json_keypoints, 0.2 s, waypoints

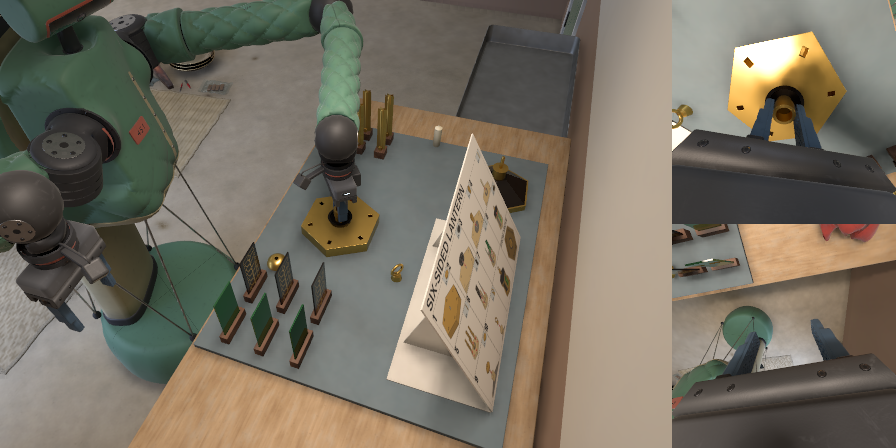R 272 -608 273, 0 0 -100, -28 -96 0, 72. L 638 -241 72, 0 0 -100, -30 96 0, 28. Base. Camera 673 -1023 918, -4 66 -75, 100 2 -3
{"right": {"points": [271.6, -607.9, 393.4, 284.8, -563.6, 273.5, 259.2, -652.2, 273.4]}, "left": {"points": [637.6, -240.6, 192.5, 631.0, -217.8, 72.4, 645.2, -263.5, 72.5]}, "base": [0.0, 0.0, 0.000]}

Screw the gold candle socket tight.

{"right": {"points": [271.7, -607.7, 393.3, 284.8, -563.4, 273.4, 259.3, -652.1, 273.3]}, "left": {"points": [637.9, -241.4, 192.9, 639.9, -231.7, 72.8, 636.5, -251.5, 72.9]}}
